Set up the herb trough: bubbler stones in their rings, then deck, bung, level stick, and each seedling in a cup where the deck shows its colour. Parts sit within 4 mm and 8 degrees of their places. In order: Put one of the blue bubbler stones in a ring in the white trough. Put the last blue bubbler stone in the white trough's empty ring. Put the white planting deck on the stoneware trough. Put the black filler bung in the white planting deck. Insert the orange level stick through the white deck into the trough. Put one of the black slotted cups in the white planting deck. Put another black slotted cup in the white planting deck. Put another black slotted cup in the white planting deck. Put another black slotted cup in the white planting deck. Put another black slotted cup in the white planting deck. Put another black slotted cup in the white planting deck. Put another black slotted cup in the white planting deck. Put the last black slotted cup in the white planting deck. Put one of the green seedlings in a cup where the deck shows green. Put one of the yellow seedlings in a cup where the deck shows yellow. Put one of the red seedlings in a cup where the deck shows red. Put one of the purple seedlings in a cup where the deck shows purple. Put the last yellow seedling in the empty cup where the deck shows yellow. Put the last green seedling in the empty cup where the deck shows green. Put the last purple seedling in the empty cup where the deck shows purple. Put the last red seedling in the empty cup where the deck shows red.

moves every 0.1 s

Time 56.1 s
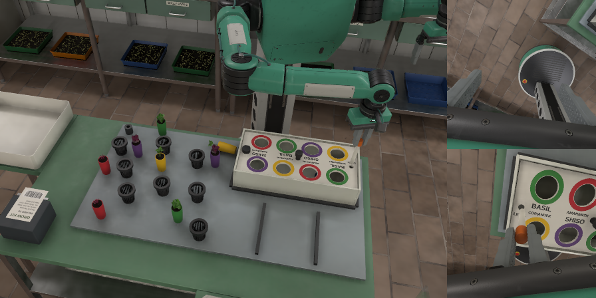C546 R603727475500600500401500483017e511674492 L665693535500600500402500483110e727672594

R499499501
hold
R499501500
R499504499499500499500
R499508499498500498500
R499512500
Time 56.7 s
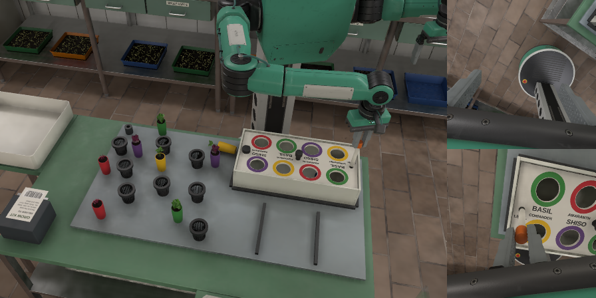C546 R603730474501600499401501483017e510675492 L665693535500600500402500483110e727672594

R499515500
R499517501
R499518501
R499518501
R499519501
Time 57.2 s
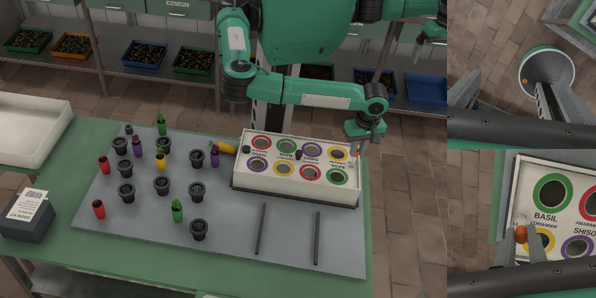C546 R603740474501600499401501483017e510681491 L665693535500600500402500483110e727672594

R499518501
R499515501
R499512501
R498508501
R498505501
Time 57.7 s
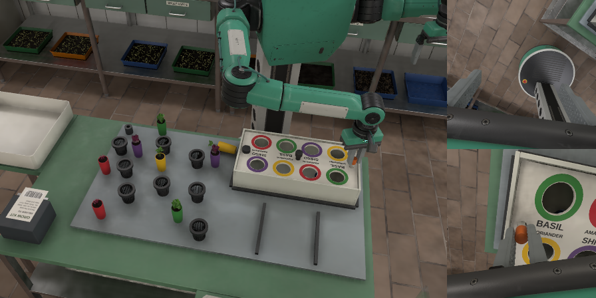C546 R603748474501600499401501483017e511685491 L665693535500600500402500483110e727672594

R499502501
hold
hold
R499501501501500499510
hold
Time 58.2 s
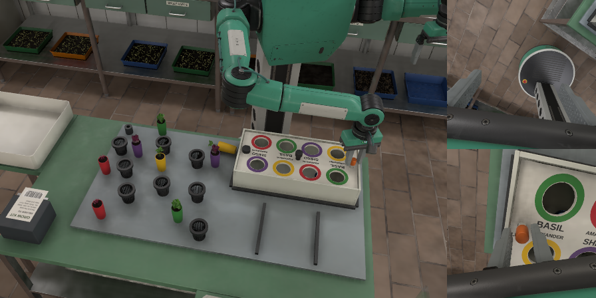C546 R603749474502600499402501483027e510685491 L665693535500600500402500483110e727672594

R499498500500500500500
R498490501
R497481501
R489474500
R480471498
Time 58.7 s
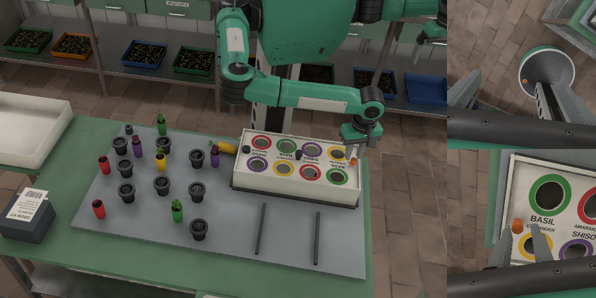C546 R600740474501600499402501483027e508682491 L665693535500600500402500483110e727672594

R467476496
R456484495e461491503
R450493494e457495505
R448500494500500500540e456500507
R448504494
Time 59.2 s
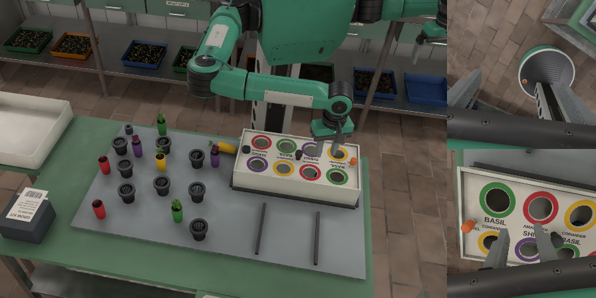C546 R575735470502600498402501483046e487678494 L665693535500600500402500483110e727672594

R447506493501500501500
R447506493
R448506494
R448507494
R448507493
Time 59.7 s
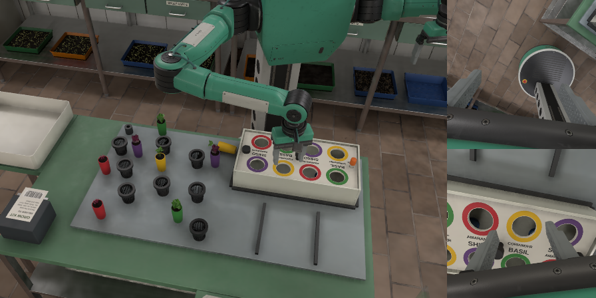C546 R546739466501600499401501483067e462681502 L665693535500600500402500483110e728672595

R447506493e463501521
R448506494
R449506493
R448507493
R449506493
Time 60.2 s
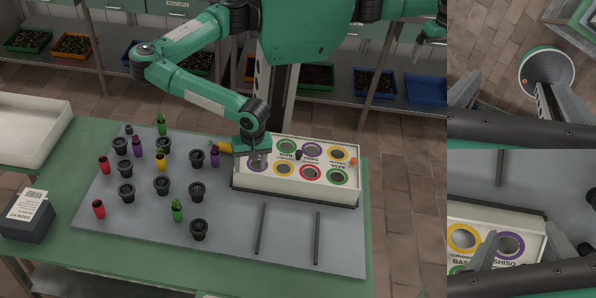C546 R517743461501600499401500483067e443683514 L664693535500600500402500483110e728672595

R448506493
R448507493
R450508494e481500521
R451509494
R455510494
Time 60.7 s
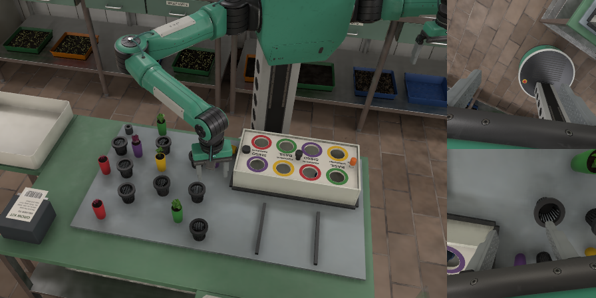C546 R489748457500600500401500483067e430684527 L664693535500600500402500483110e728672595

R464514495
R473515497
R484514499
R495511500
R500506500
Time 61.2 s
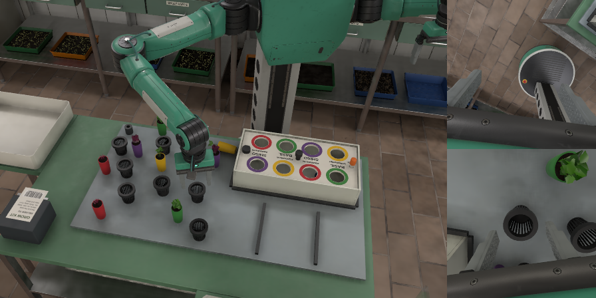C546 R479756456500600500402500483067e426687532 L664693535500600500402500483110e727672595

hold
hold
R500499502
R500500502
R500504501
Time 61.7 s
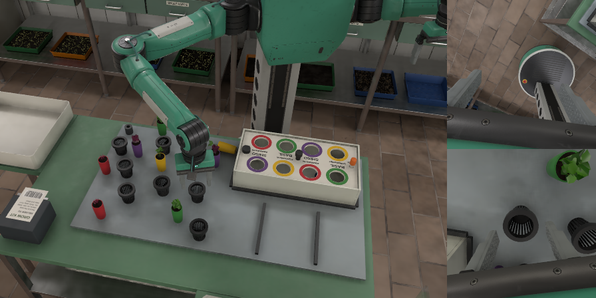C546 R479756456500600499401500483067e426687532 L664693535500600500402500483110e727672594

R501510501
R501512502
R501510501
R500507501
R500503501
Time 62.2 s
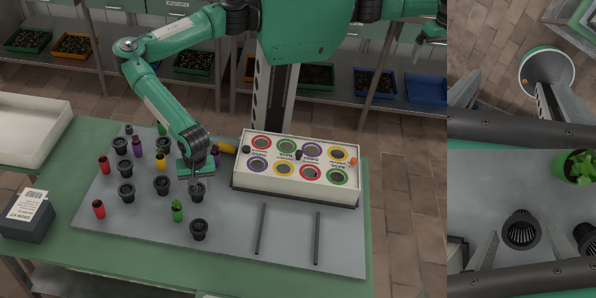C546 R479762456500600500402500483067e427689531 L664693535500600500402500483110e727672594

R500500501
R500499501500500500483
hold
hold
hold
R500499501500500500496
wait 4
R501499501
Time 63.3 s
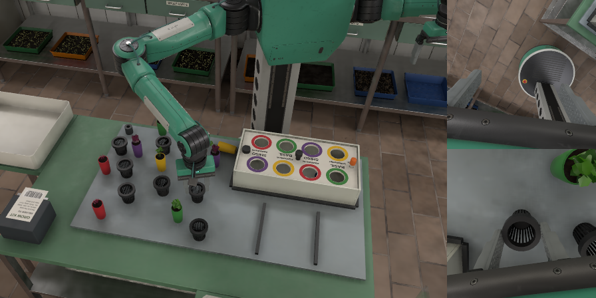C546 R479762456500600500402500483051e427689531 L664693535500600500402500483110e727672595

R502499501
hold
hold
hold
R500490502
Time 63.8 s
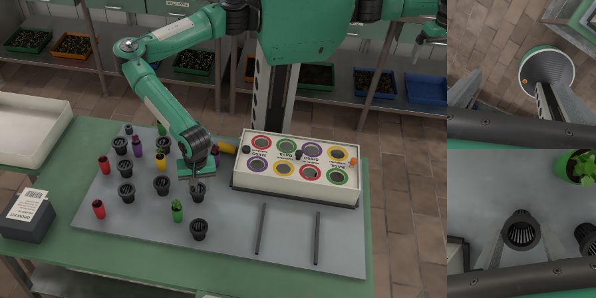C546 R480762456500600500402500483051e427689531 L664693535500600500402500483110e727672594

R502480502
R509470502
R517464503
R528464503e510487487 Le500500499
R537469504
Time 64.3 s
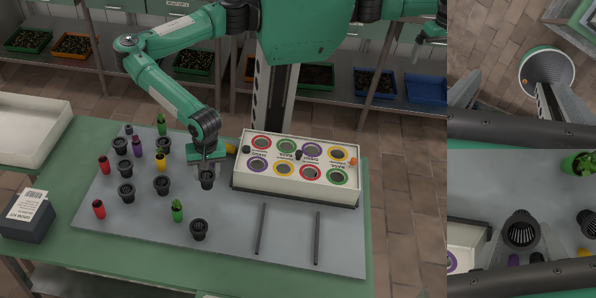C546 R487746457500600499401500483052e428684529 L664693535500600500402500483110e727672595

R544474504
R547479504
R549484505
R550488506
R551491505500500500500e530493474
